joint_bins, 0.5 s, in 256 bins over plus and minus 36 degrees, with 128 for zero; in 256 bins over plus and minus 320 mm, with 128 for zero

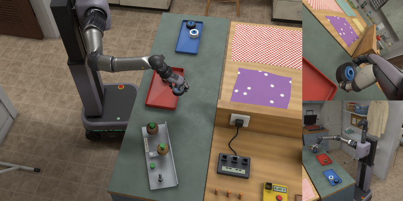R joints 130 85 59 80 -94 -62 10, 496 -511 1035, 0 1 -100, 97 -26 0, 52, tips 13 7 104, 20 72 105, 5 72 105, -8 36 47. Torso joints 777. Base. Camera 473 -1582 2381, -6 60 -80, 100 1 -7

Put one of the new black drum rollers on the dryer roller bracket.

127 128 128 126 130 129 126 118 128 128 128 128 128 128 128 128 128 128 128 128 128 126 121 128
